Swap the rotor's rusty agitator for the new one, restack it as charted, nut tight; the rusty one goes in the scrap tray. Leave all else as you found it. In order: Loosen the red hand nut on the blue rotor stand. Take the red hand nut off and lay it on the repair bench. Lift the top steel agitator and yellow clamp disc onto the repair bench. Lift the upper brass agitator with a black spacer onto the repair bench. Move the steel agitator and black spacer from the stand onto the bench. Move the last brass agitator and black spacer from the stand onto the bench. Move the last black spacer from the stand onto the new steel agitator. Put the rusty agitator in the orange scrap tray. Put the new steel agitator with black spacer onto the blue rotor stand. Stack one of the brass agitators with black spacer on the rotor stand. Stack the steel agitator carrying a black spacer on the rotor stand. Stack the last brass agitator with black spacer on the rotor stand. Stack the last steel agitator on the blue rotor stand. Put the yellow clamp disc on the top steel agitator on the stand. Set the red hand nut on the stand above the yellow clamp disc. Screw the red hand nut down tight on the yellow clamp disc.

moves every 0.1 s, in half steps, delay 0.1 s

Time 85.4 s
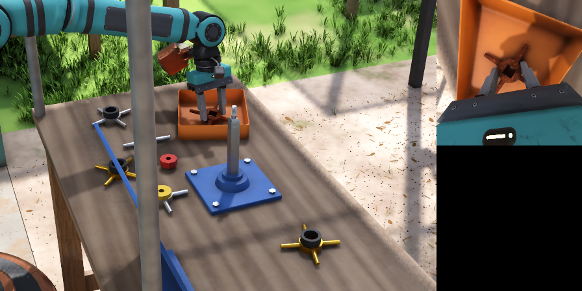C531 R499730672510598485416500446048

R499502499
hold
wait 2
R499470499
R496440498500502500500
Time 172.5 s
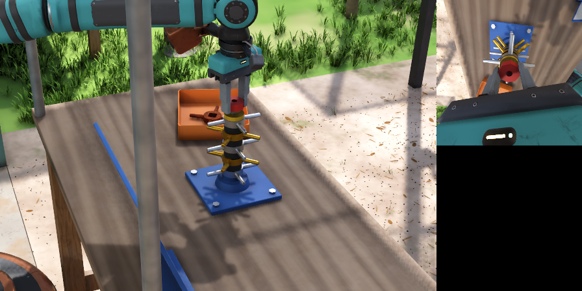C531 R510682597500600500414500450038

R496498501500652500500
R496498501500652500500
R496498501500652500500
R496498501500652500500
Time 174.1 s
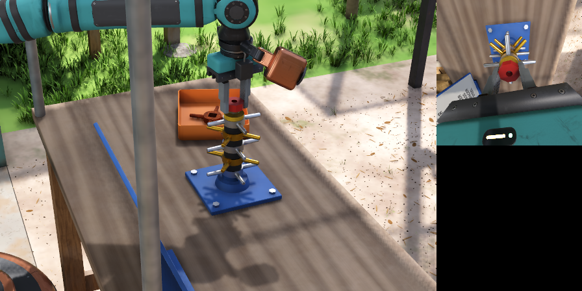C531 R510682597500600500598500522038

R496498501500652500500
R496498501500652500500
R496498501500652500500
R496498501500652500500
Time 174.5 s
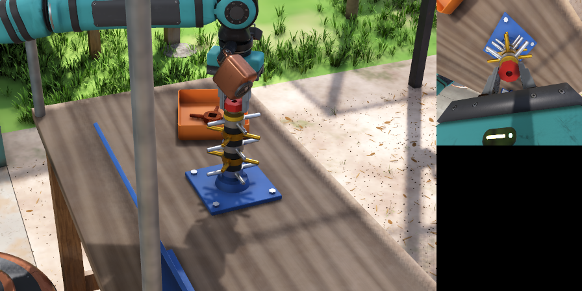C531 R510682597500600500587500451038

R496498501500646500500
R496498501500616500500
R496496501500582500511
R496496501500546500500
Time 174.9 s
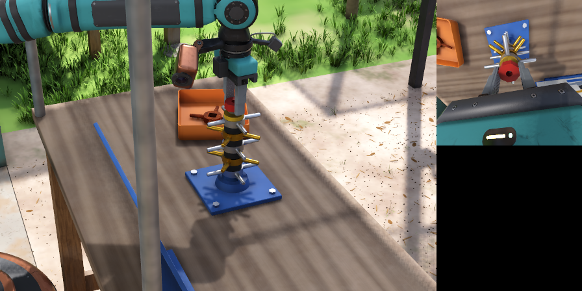C531 R510682597500600500531500405038

hold
hold
hold
hold
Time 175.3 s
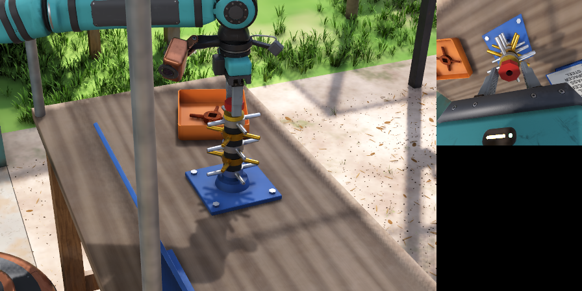C531 R510682597500600500517500402049

hold
R497498500500454500500
R497498500500408500500
R497498500500370500500
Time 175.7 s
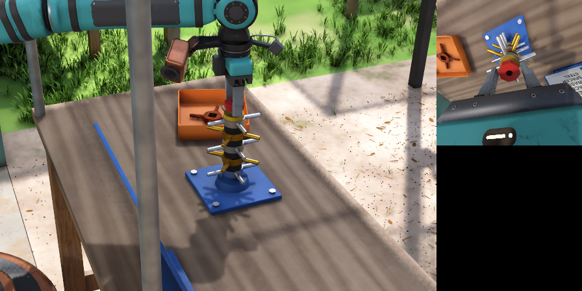C531 R510682597500600500536500407049

R499498501499356499500
R497496503499352499500
R497496503499350499500
R496496501500350500500
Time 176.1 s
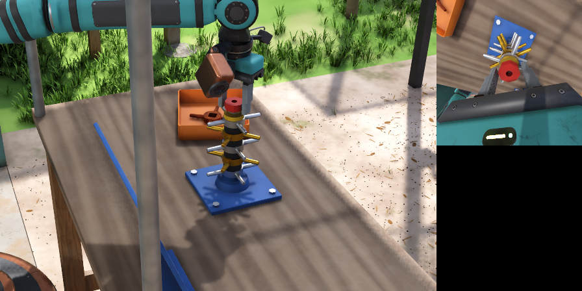C531 R510682597500600500592500461049

R497498500501350499500
R497498500501350499500
R497498500500350497500
R496496501500350497500
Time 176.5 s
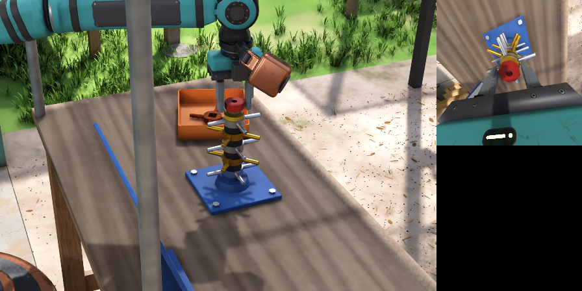C531 R510682597500600500585500552049

R497496503500350497500
R499496501500350500500
R499498501500350500500
R497498500500350500500
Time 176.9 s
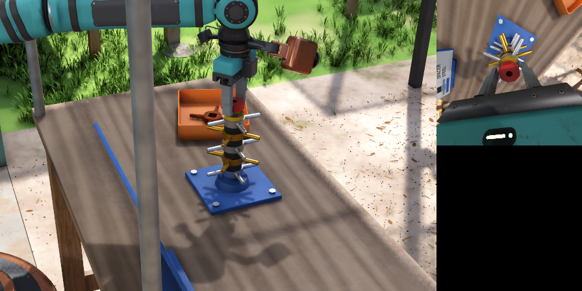C531 R510682597500600500529500596049

R496496501501350499500
R496496501501350499500
R497496500501350499500
R499498501500350500500
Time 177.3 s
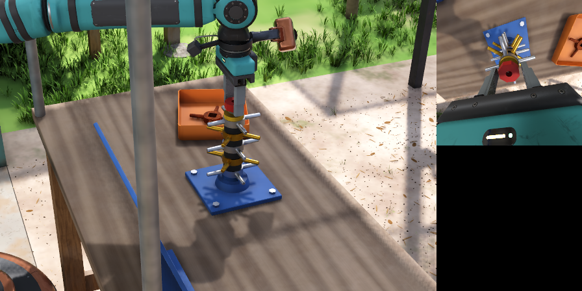C531 R510682597500600500440500580049

R499498501500350500500
R499498501500350500500
R497498500501350501500
R497496500500350500500
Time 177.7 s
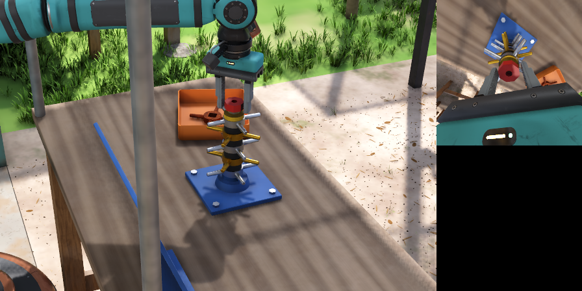C531 R510682597501600500402501519049

R497496500499350501500
R497496503499350501500
R497498503499354501500
R499498501500380500500
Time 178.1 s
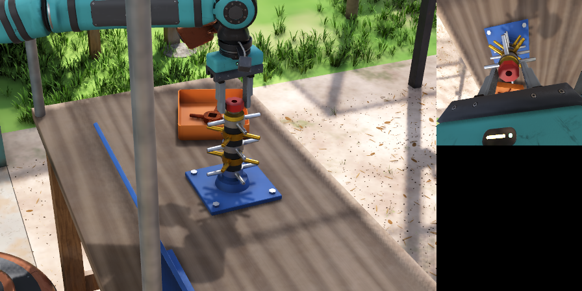C531 R510682597500600500420500440049

R497498500500412500500
R497496500500448500500
hold
hold
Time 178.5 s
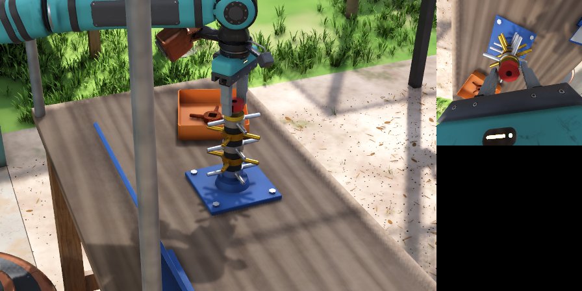C531 R510682597500600501449501414049

R496498501500498500477
hold
hold
hold
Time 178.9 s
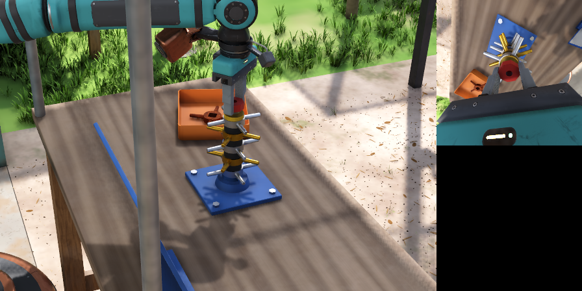C531 R510682597500600501450501414038

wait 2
R497498500500546500500
R497498500500592500500
R497498500500630500500
R497498500500644500500
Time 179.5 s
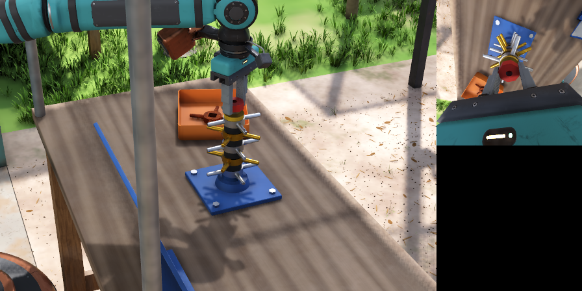C531 R510682597500600500428500431038

R497498500500650500500
R497498500500652500500
R497498500500652500500
R496498501500652500500
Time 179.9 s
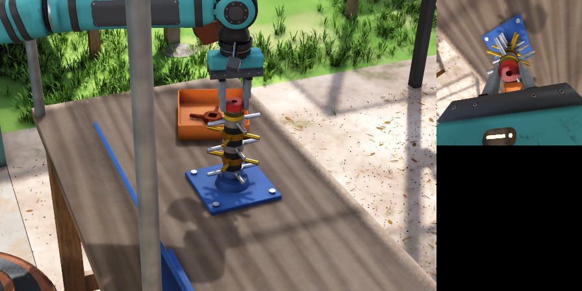C531 R510682597500600500400500505038

R496498501500652500500
R496498501500652500500
R496498501500652500500
R496498501500652500500
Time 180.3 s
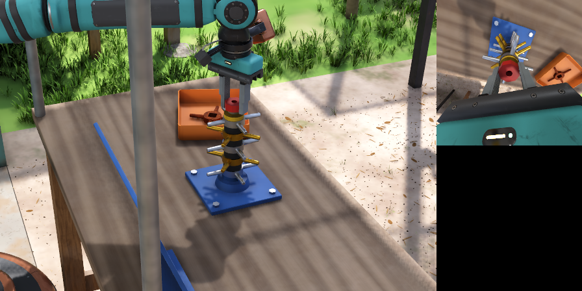C531 R510682597500600500437500578038

R496498501500652500500
R496498501500652500500
R496498501500652500500
R496498501500652500500
